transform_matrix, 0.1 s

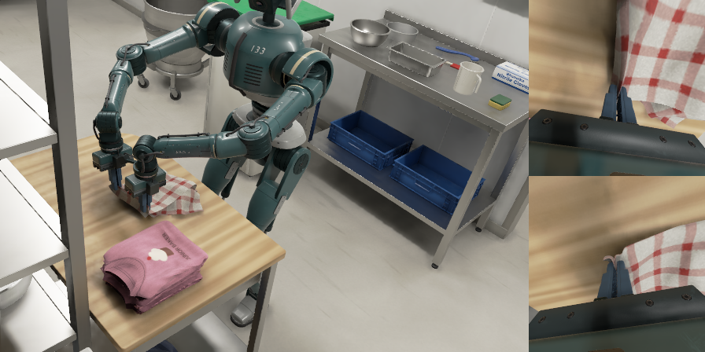R 555 -41 845, 1 18 -98, -100 1 -1, 4. L 540 90 842, 0 -1 -100, -100 0 0, 4. Base. Camera 1255 1126 1892, -62 -52 -58, -71 69 14
right matrix: -0.005 -1.000 0.010 0.555 -0.983 0.007 0.182 -0.041 -0.182 -0.009 -0.983 0.845; gripper: 0.004
left matrix: 0.000 -1.000 -0.004 0.540 -1.000 0.000 -0.006 0.090 0.006 0.004 -1.000 0.842; gripper: 0.004
base: 0.000 0.000 0.000

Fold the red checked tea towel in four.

right matrix: -0.007 -1.000 0.010 0.552 -0.983 0.008 0.182 -0.041 -0.182 -0.009 -0.983 0.866; gripper: 0.005
left matrix: -0.002 -1.000 -0.007 0.540 -1.000 0.002 -0.004 0.090 0.004 0.007 -1.000 0.862; gripper: 0.001
